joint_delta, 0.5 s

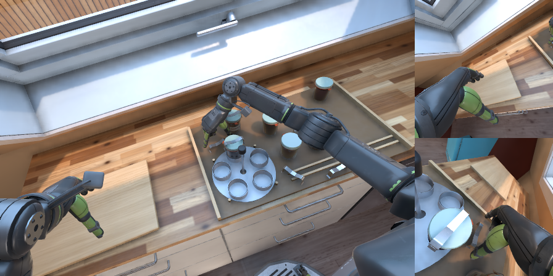R joints 77 10 -51 38 86 -84 -62, 624 -63 70, -1 0 -100, 9 100 0, 65, tips 15 -7 124, 15 101 125, 7 44 74, -10 40 66, -21 38 59. L joints 107 66 -66 104 83 -97 35, 464 338 306, 0 0 -100, -100 0 0, 96, tips 15 12 123, 21 -106 124, 4 -106 125, -13 -107 122, -28 -104 102. Torso joints 433. Base. Camera 149 156 720, 60 -23 -77, -53 -84 -16

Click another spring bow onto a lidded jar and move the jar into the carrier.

R491500500499496509493499t500500500i500500500m500500500r500500500l500500500 B500500500
